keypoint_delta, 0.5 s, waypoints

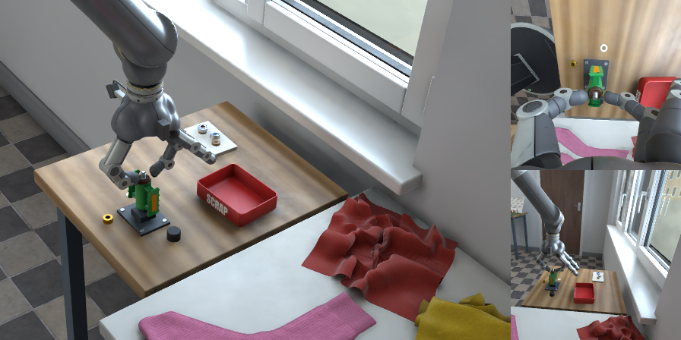R -123 911 1158, 0 100 0, 77 0 63, 26, tips 0 -26 158, 30 125 157, 0 23 160, -30 125 157. Base. Camera 1007, 5 60 80, 100 -8 0

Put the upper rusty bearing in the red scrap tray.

R500500500511500509489500491t500506500i500500500m500492500r500501500 B500500500
